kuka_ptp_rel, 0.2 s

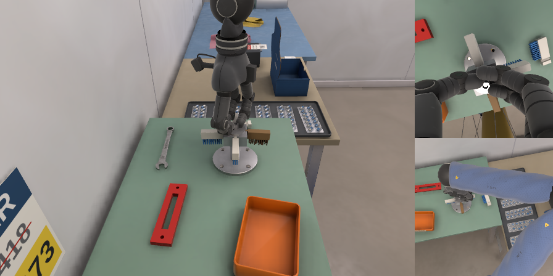R joints -16 133 13 126 -57 28 -81, 573 -449 978, 1 1 -100, -69 -72 -1, 0, tips 0 -11 159, 15 -2 157, -15 17 161. Torso joints 540. Base. Camera 767 69 1360, -20 -78 -59, -96 29 -5

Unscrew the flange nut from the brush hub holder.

PTP_REL {A1 -0.04, A2 1.46, A3 -0.96, A4 -0.14, A5 1.78, A6 0.78, A7 -21.26}
